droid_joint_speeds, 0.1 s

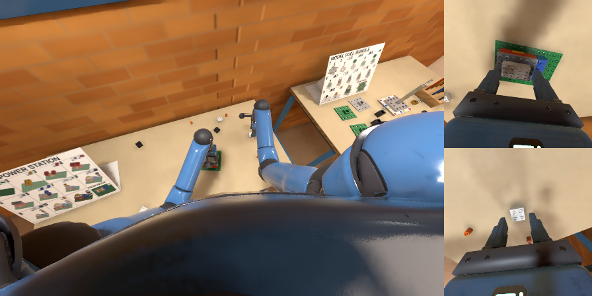R joints 12 17 82 0 -99 92, 532 -309 797, 0 0 -100, 97 -23 0, 47. L joints -35 6 104 0 -110 20, 400 -5 835, 0 0 -100, 26 97 0, 67. Torso joints 678. Base. Camera 91 -14 1582, 42 -9 -90, -22 -98 0

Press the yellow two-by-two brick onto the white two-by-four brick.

[0.00, -0.01, 0.02, 0.00, -0.01, 0.00, 0.50, 0.12, -0.65, 0.87, -0.02, -0.17, 0.17, 0.51, 0.000, 0.000, 0.000, 0.00]
